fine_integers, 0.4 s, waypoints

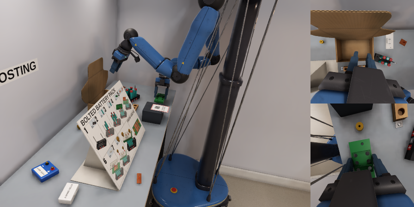R 279 -74 51, 0 34 -94, 100 -1 0, 60. L 537 118 254, 42 -8 -90, -20 -98 0, 26. Base. Camera 119 1269 652, 13 -89 -44, -98 -19 10
27917,-7442,5139,-20410,-20223,-3570,5968,53709,11848,25436,30099,-3119,6746,2618,0,0,0

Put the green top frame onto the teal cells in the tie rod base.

41429,-2618,12803,-23888,-16640,-4097,4974,53734,11865,25418,30098,-3118,6741,2618,3,1,-2
